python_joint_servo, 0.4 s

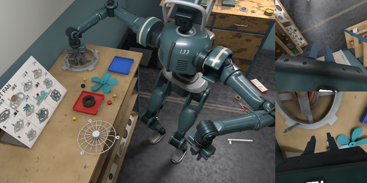R joints 35 99 -45 93 -83 80 130, 335 -576 108, 0 0 -100, -72 69 0, 37. L joints 86 71 -80 105 -90 97 -158, 429 366 149, 0 0 -100, 20 98 0, 20. Torso joints 413. Base. Camera 911 471 1065, -49 -45 -75, -66 75 -2
right.servo_j([0.608, 1.731, -0.781, 1.622, -1.451, 1.399, 2.271])
right.gripper.move(0.037)
left.servo_j([1.500, 1.235, -1.391, 1.827, -1.562, 1.686, -2.753])
left.gripper.move(0.020)
torso.move(0.413)
base.move(0.000, 0.000, 0.000)

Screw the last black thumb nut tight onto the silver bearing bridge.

right.servo_j([0.622, 1.536, -0.701, 1.656, -1.603, 1.496, 2.120])
